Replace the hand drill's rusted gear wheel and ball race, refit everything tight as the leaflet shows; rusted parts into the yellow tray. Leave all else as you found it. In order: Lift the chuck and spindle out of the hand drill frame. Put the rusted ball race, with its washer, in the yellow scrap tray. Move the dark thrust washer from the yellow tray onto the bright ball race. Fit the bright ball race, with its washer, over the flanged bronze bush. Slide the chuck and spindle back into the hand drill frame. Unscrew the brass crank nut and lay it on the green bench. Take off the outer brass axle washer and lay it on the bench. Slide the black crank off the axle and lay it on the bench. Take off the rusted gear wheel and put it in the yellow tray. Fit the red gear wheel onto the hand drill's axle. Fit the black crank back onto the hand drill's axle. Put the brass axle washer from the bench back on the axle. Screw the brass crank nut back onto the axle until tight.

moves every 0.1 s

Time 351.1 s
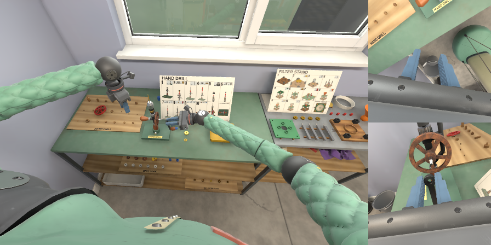C553 R478696394404527505505500600020e612650299 L435648376500600500566500425034e332592303

R513511489499500481500
R515512488499500480500
R516513487499499480500
R515513487499499481500
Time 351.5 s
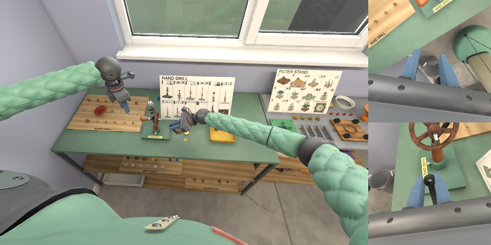C553 R484703389415553504505500600020e622633309 L435648376500600500566500425034e332592303

R516513486499500481500e503451533
R516513485499500481500
R517512486499499480500
R516513485499499480500
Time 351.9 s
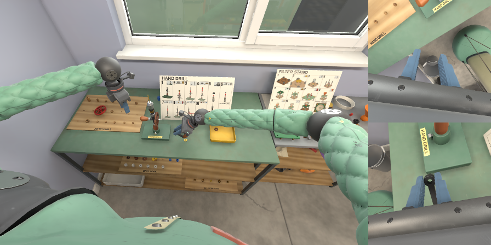C553 R491709384433574503505500600020e624611322 L435648376500600500566500425034e332592302

R517512486499500480500
R517513485498500480500
R517512485498500481500
R516513485499500480500
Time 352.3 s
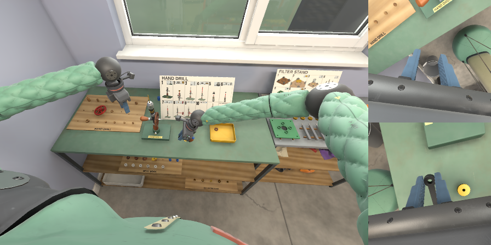C553 R498715378456590502505500600020e617593333 L435648376500600500566500425034e332592302

R515513487499500480500
R515513487499500480500
R514513488499500480500e474504508
R512512490499500481500e476511505
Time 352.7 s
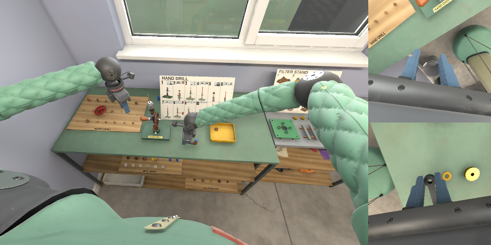C553 R505722374484599501505500600020e608587338 L435648376500600500566500425034e332592302

R509512492499500483500e474511505
R506511496499500486500e476514503
R502512497499500492500e485522498
R501512497500500497500e493525495
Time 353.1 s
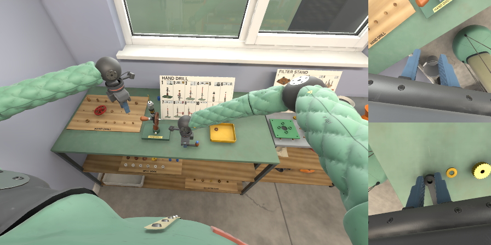C553 R507727373500600500505500600020e601592339 L435648376500600500566500425034e332592302

R501506498e497517496
hold
R501499499500500500500
hold
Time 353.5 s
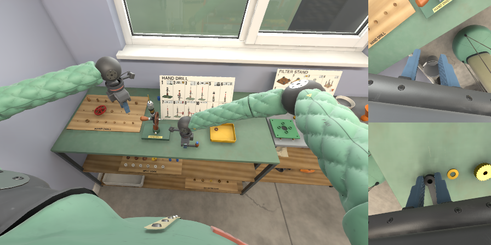C553 R507728373500600500505500600020e601595338 L435648376500600500566500425034e332592303

hold
R500499499500500500511
hold
hold
hold
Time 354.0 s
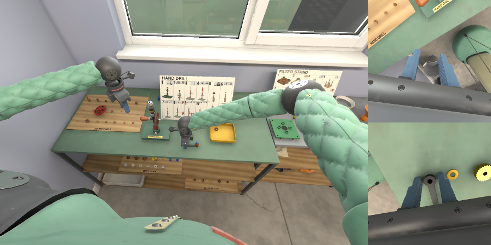C553 R507728373500600500505500600031e601595338 L435648376500600500566500425034e332592303

hold
hold
R501493499
R500485499501500501500
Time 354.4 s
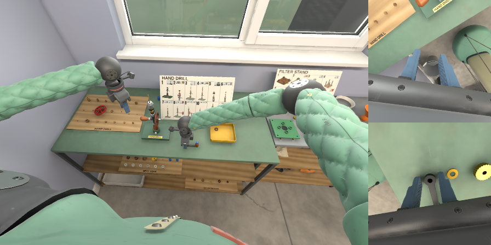C553 R507727373500600500505500600031e601594338 L435648376500600500566500425034e332592302

R499483500501500506503
R496487500501500513500
R495492501501500517500
R493493503501500519500
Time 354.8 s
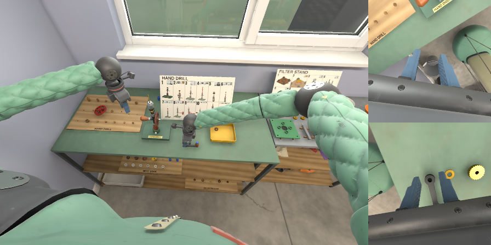C553 R505722374481598501505500600034e610594335 L435648376500600500566500425034e332592303

R491492504501500520500
R490490506501500520500
R489490506501500520500
R488489507501500520500
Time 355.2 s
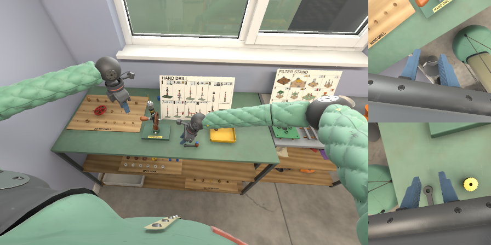C553 R500719377454589502504500600034e621602328 L435648376500600500566500425034e332592302

R488488507501500520500
R487486508501500520500
R487486509502500519500
R488485509502500519500
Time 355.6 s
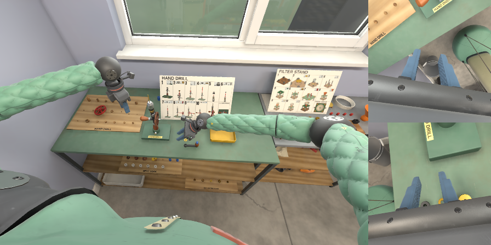C553 R494713381431573503504500600034e627615318 L435648376500600500566500425034e332592302

R487484510501500520500
R487483510501500520500
R486483510501500519500
R486482511501500519500
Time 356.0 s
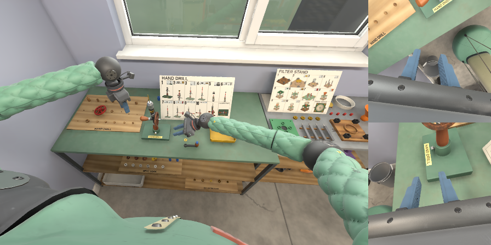C553 R488707386414551503504500600034e626634306 L434648376500600500566500425034e332592303

R485481512502500520500
R486481512502501520500
R485480512501501520500
R486480512501500520500
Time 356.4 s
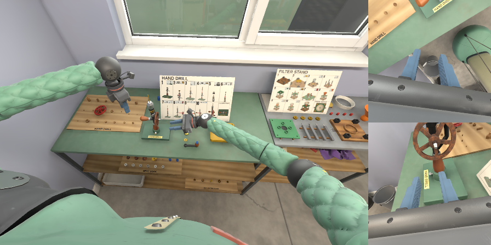C553 R482699392403525504504500600034e616650296 L435648376500600500566500425034e332592303

R486479512501500520500
R486479513501501520500
R489482510501501515500
R494491504501500508500
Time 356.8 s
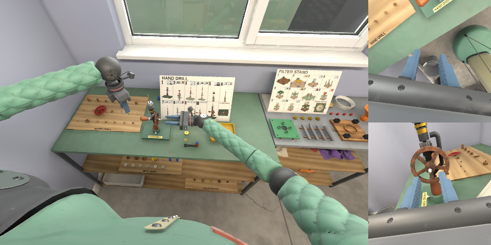C553 R477692396400501504504500600034e602660292 L435648376500600500566500425034e332592303

hold
hold
hold
R490498499
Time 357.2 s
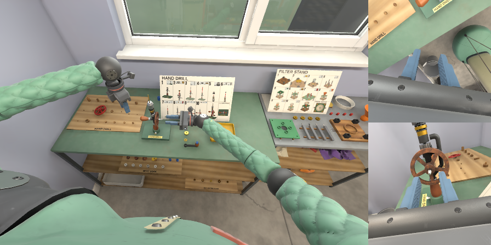C553 R477692397400500504504500600034e600661291 L435648376500600500566500425034e332592303

R480498500
R476498500
R479498500
R485499500
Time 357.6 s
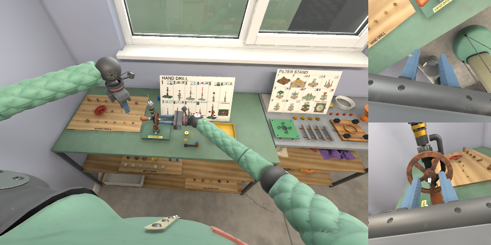C553 R467692397400500504504500600034e595661293 L435648376500600500566500425034e332592303

R489498499e487496509
R496498499
hold
hold
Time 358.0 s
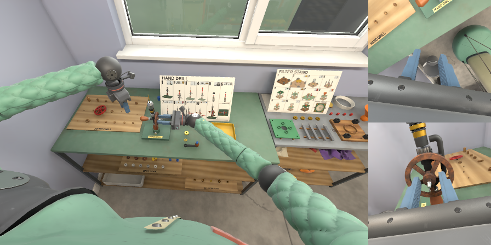C553 R465692397400500504504500600034e593661295 L435648376500600500566500425034e332593303

R500498498500500500466
hold
hold
R501499499
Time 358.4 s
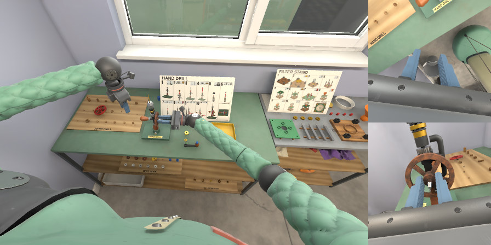C553 R465692397400500504504500600022e593661295 L435648376500600500566500425034e332592303

hold
hold
R503499499
R506499499
R512499498
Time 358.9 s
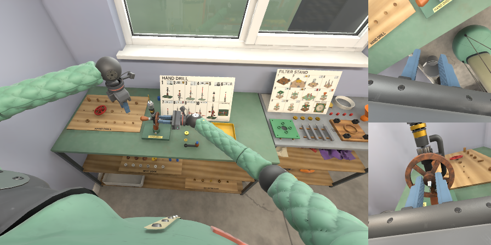C553 R466692397400500504504500600022e593661295 L435648376500600500566500425034e333593303

R517499498
R516499498
hold
hold
